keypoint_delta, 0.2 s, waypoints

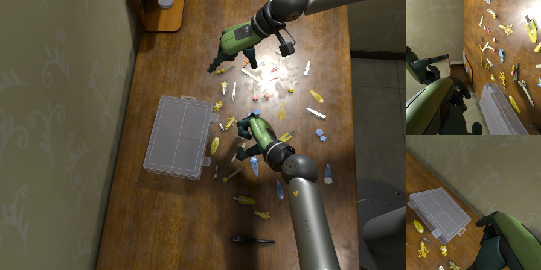R 18 823 506, -11 99 -7, -98 -12 -13, 72, tips 15 -12 123, 15 106 124, 6 43 74, -10 40 66, -22 39 60. L 27 873 323, -75 65 13, -17 1 -99, 29, tips 16 -16 107, 16 -78 107, 6 -43 74, -10 -40 66, -21 -39 59. Camera 1777, -7 93 36, 100 7 0

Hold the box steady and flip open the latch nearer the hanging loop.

done
